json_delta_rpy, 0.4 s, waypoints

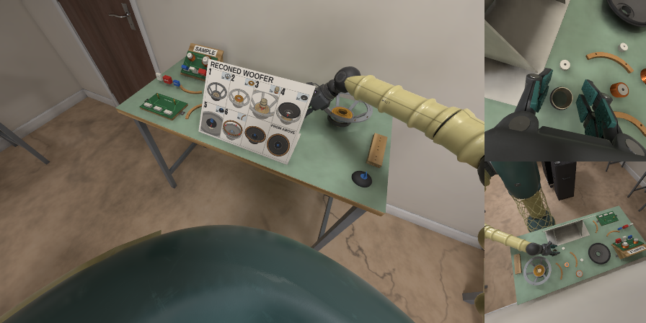R 852 212 70, -8 59 -81, 99 13 0, 56. Base. Camera 113 39 655, 51 32 -80, 53 -85 0

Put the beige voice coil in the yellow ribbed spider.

{"arm": {"position": {"x": 0.3, "y": 0.1, "z": -3.0}, "rotation": {"roll": 0.0, "pitch": -0.1, "yaw": -0.1}}}
